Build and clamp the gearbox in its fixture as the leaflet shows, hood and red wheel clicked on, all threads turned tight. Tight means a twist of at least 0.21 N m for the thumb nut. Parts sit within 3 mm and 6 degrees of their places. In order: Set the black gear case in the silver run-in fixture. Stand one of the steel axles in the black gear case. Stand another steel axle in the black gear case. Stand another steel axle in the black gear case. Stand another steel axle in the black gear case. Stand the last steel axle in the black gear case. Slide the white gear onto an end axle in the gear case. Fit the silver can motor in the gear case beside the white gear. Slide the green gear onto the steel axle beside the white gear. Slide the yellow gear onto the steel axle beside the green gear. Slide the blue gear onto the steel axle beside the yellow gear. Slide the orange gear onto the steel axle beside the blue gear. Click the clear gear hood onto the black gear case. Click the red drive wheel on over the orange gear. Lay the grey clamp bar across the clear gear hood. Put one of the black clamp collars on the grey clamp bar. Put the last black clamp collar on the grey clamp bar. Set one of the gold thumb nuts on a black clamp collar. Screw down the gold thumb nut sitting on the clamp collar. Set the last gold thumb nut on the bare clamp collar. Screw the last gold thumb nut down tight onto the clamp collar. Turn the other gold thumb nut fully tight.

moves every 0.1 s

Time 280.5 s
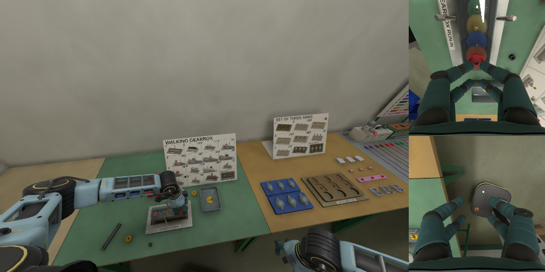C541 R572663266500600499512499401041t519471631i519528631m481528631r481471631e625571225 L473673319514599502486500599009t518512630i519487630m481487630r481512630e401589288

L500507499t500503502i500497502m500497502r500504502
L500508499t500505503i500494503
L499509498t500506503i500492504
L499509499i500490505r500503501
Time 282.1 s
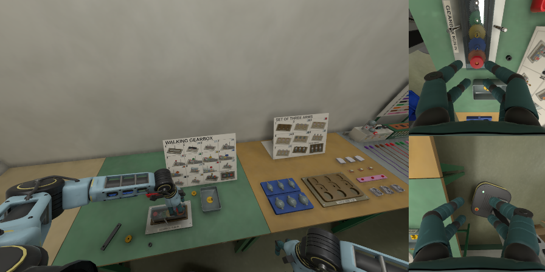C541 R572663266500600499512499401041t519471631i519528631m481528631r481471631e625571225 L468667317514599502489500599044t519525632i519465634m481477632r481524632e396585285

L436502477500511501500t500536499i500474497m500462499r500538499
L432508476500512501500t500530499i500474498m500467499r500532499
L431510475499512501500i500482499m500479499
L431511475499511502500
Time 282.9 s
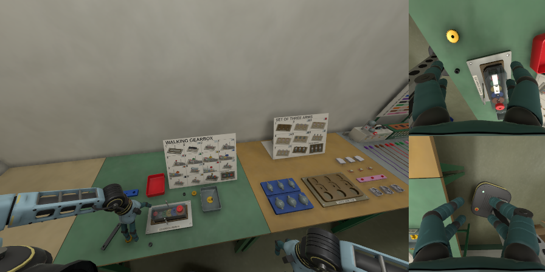C541 R573663266500600499512499401041t519471631i519528631m481528631r481471631e625571225 L424673302511599498514500599111t519566631i519434631m481434631r481566631e378565265

L431511475501511502500
L435514477501510502500
L441519479501510502500
L454523483500508501500
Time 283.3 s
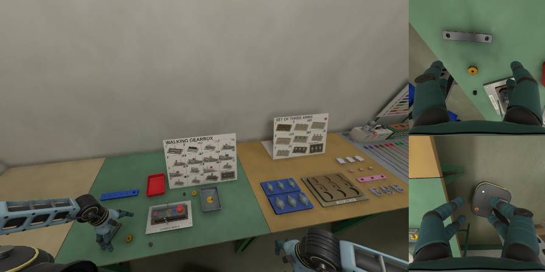C541 R573663266500600499512499401041t519471631i519528631m481528631r481471631e625571225 L403677295509600498526500597111t519566631i519434631m481434631r481566631e376559260

L469523489500505501500
L484519494
L494511497
hold
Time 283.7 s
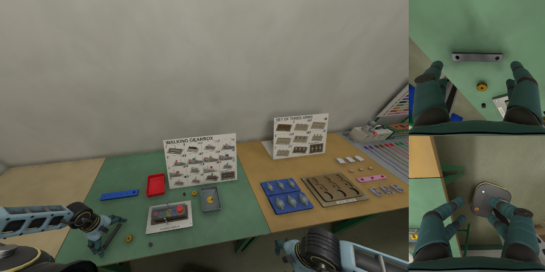C541 R573663266500600499512499401041t519471631i519528631m481528631r481471631e625571225 L395684292509600497530500595111t519566631i519434631m481434631r481566631e376562261

hold
hold
hold
hold
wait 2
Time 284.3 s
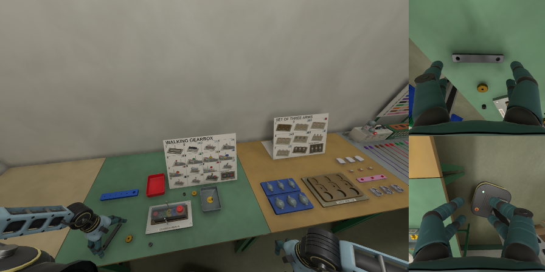C541 R573663266500600499512499401041t519471631i519528631m481528631r481471631e625571225 L395684292508600497530500595111t519566631i519434631m481434631r481566631e376562261

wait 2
L500504499
L501509500500501500500
L502515500
L502518500
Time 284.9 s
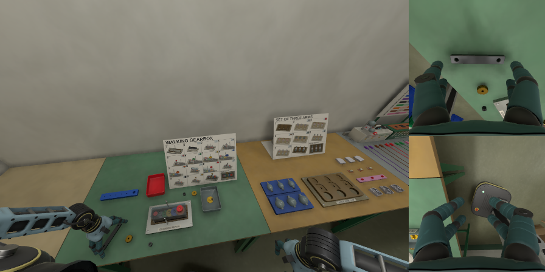C541 R573663266500600499512499401041t519471631i519528631m481528631r481471631e625571225 L395687292508600497531500595111t519566631i519434631m481434631r481566631e377564262

L501517499
L500514499
L500509499
hold
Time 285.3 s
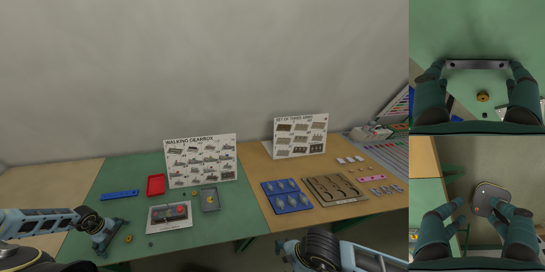C541 R573663266500600499512499401041t519471631i519528631m481528631r481471631e625571225 L395692292508600497531500595111t519566631i519434631m481434631r481566631e378568264

hold
Lt499500500
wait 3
Li500501500
Lt500488500i500512500m500512500r500488500
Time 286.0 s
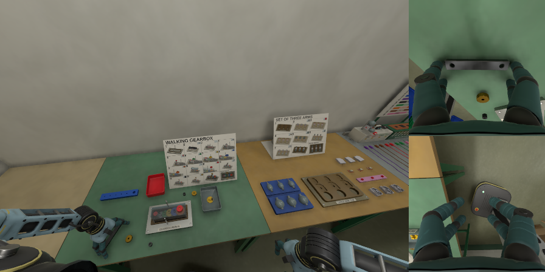C541 R573663267500600499512499401041t519471631i519528631m481528631r481471631e625571225 L395692293508600497531500595111t518566631i519434631m481434631r481566631e378568264

hold
Lt500489500i500512500m500510500r500490500
Lt500498501i500505502m500501501r500498501
Lt500494503i500511504m500505502r500495502
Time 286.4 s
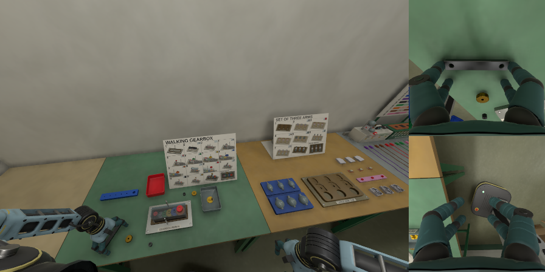C541 R573663266500600499512499401041t519471631i519528631m481528631r481471631e625571225 L395692293508600497531500595104t518560630i519439630m481445632r481555632e378568264

Li500512504r500495502
Lt500490502i500514503m500508501r500492501
hold
hold
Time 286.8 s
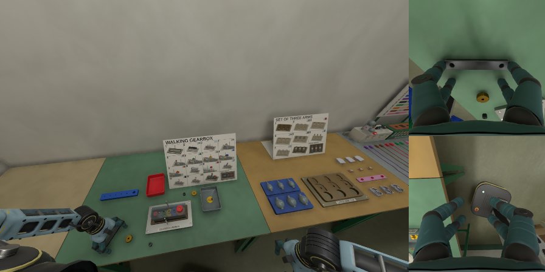C541 R573663266500600499512499401041t519471631i519528631m481528631r481471631e625571225 L395692293508600497531500595103t518559631i519440631m481451633r481548633e378568264

hold
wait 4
L500493499
L503485500
L513474504501498500500
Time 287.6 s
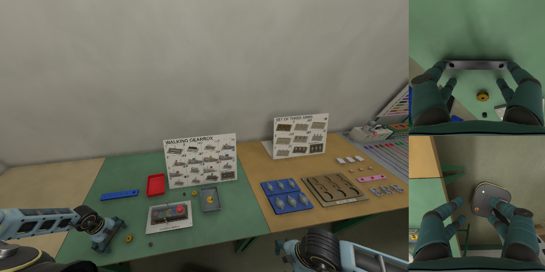C541 R573663266500600499512499401041t519471631i519528631m481528631r481471631e625571225 L396690293508600497531500595103t518559631i519440631m481453633r481547633e378567263

L527467509500495500500
L543467515500491500500
L555471520500488500500
L562476523500487500500
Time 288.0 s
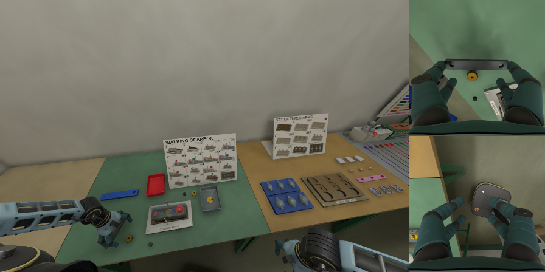C541 R573663267500600499512499401041t519471631i519528631m481528631r481471631e625571225 L407680297508600498523500597103t518559631i519440631m481453633r481547633e377563263

L565478525500486500500
L566479525500486499500
L567479526500486499500e513521525
L567480525500486499500
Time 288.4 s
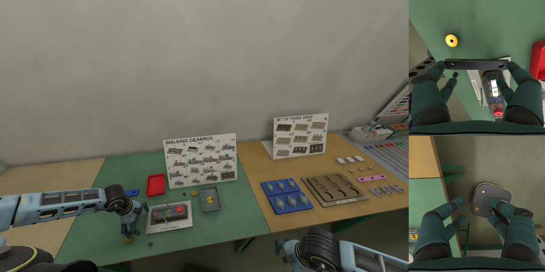C541 R573663266500600499512499401041t519471631i519528631m481528631r481471631e625571225 L428674305509600499507500600103t518559631i519440631m481453633r481547633e379569268

L566480525501486500500
L564481524501487500500
L559484522501488500500
L546491517500491500500
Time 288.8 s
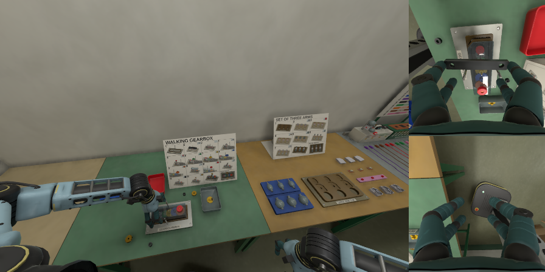C541 R573663266500600499512499401041t519471631i519528631m481528631r481471631e625571225 L449668313508600501492500600103t518559631i519440631m481453633r481547633e386577278

L532498511500493499500
L518501506
hold
hold
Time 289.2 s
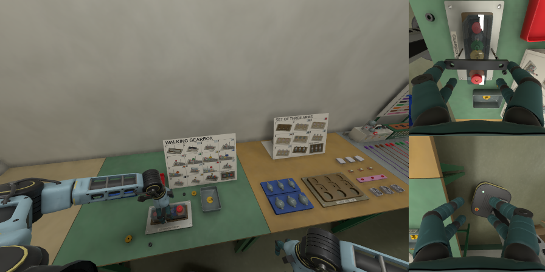C541 R572663266500600499512499401041t519471631i519528631m481528631r481471631e625571225 L457667316509600501486500599103t518559631i519440631m481453633r481547633e391581282

hold
hold
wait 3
L500501499500500501500
L500503499
